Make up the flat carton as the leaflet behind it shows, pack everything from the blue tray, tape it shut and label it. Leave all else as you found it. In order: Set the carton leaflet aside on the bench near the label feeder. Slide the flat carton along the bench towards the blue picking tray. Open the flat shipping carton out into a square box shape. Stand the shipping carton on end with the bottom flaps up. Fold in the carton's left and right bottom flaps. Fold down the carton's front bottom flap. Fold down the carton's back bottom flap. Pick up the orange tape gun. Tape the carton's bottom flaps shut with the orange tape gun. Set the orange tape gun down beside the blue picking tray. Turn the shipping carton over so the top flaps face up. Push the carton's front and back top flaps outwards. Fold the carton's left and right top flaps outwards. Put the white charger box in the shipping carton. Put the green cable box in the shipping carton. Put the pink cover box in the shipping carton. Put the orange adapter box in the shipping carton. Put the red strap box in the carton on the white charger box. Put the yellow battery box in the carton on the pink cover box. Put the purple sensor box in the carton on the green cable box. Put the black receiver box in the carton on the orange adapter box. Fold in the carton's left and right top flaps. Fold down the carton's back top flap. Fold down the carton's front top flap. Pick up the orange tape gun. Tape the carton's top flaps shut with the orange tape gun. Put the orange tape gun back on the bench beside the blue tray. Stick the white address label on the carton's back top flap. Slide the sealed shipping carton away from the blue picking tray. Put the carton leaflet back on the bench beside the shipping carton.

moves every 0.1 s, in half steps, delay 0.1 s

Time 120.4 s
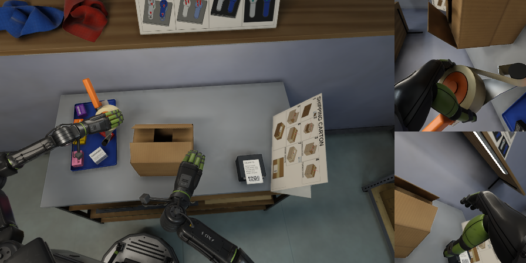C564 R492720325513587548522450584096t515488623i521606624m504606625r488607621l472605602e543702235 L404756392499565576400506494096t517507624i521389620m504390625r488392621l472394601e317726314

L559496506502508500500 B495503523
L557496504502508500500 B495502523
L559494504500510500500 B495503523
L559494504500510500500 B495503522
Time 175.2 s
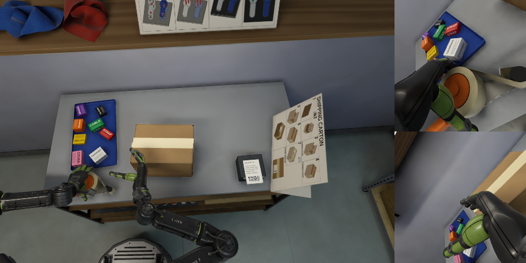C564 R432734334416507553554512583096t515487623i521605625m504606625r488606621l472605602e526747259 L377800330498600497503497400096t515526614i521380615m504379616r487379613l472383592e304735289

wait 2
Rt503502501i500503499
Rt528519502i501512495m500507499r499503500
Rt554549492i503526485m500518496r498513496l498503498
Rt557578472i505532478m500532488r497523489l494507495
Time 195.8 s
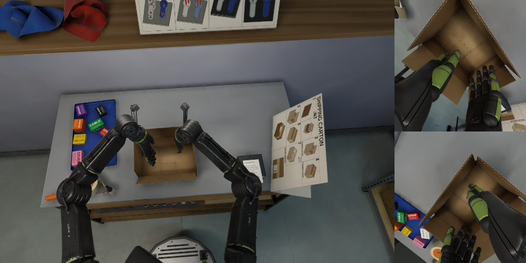C564 R470746363411546503546587520029t537605579i527644597m505654602r482645597l460622585e553732308 L470744356588547503547412507030t555396574i526357597m504346602r482355597l460377585e392724299

R546486485484498498500t510499497i500499500 L450496519522500501500
R519494493492498499500t508499498 L479498507510500501500m500499498
R504498499498500500500i500499501 Lm500499498
R500498498
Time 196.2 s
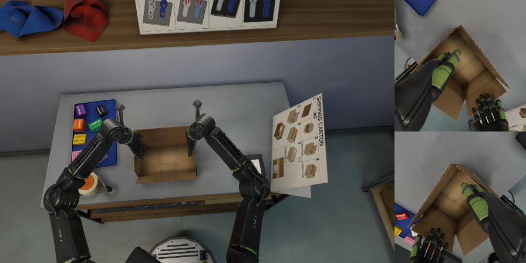C564 R479744361412547498546588511029t555604575i527643597m505654602r482645597l460622585e556731307 L461744360588547510547412495028t555396574i526357597m504349605r482355597l460377585e387725297

hold
Rt501500500
hold
R502512498t501500500 L497498496
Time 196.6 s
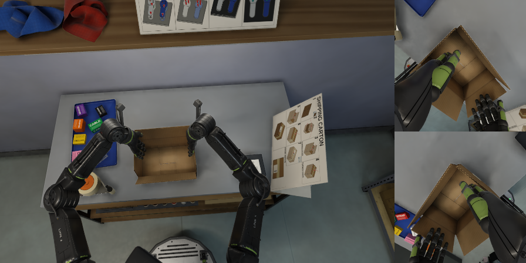C564 R478744361412547498546588511030t556604574i527644597m505654602r482645597l460622585e556731307 L461744360588547510547412495028t555396574i526357597m504349606r482355597l460377585e387725297

R505550495500498500500t497501500 L487496492500498500500
R511584492 L474496488
R513596492500498500500t501500500m500499500 L470494486500498500500
R513584492t501500500 L464496487500498500500
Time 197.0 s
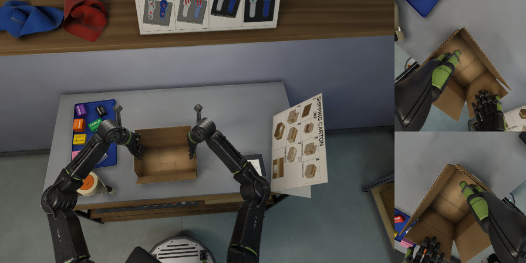C564 R480757360412547497546588511029t554604574i527644597m505654602r482645597l460622585e559740304 L458743358588547511547412496028t555396574i526357597m504349606r482355597l460377585e383725295

R507548493m500500499 L446498490
Rt501499500m500501499 L430506490
Rm500500501 L424520491
R502498500t499500500m499500500 L426536492m500497496r499497497
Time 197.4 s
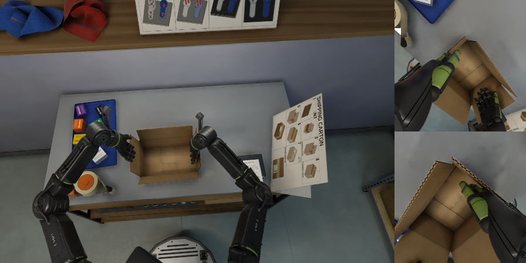C564 R481766359412547497546588511030t556604574i527644597m505653602r482645597l460622585e560743302 L446744356588546512547412496027t555396574i526357597m504351607r483358600l460377585e375727289

Rt499501500m500501499 L439552495m500495494r499497496e465518469
L453562497m500494492r499497496
R504498499 L469568496m500492490r500497496
L488550498m501491489r501500500
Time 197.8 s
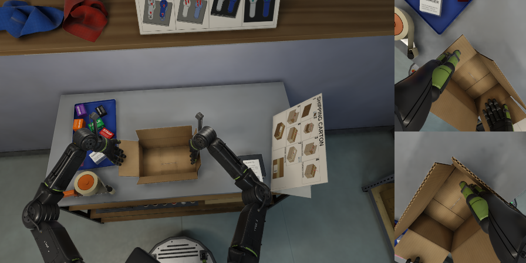C564 R481766359412547497546588511029t556604574i527644597m504653603r482645597l460622585e560743302 L434757355588546511547412496026t555396574i526357597m504353610r482354596l460377585e369732283

L512486500m501491488
R502488500 L535434501m501493489
R500458498500498500500 L559428502m500494490r500501501
R493426497 L577448503m500496492
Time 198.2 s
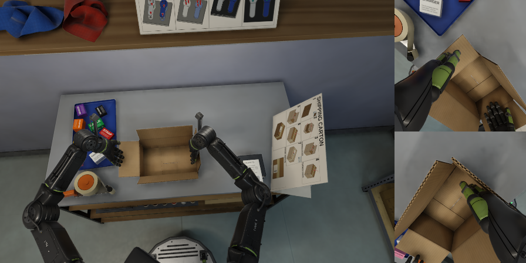C564 R481762360412547497546588511030t555604574i527644597m504654602r482645597l460622585e560741303 L440749356588547511548412496030t555396574i526357597m505345600r483355597l460377585e373729287

R487406496 L587464504m500498494
R487406496e481446521 L579486503m500500501
R495434497 L549528501m500501504
R502466498 L518566499m500503506
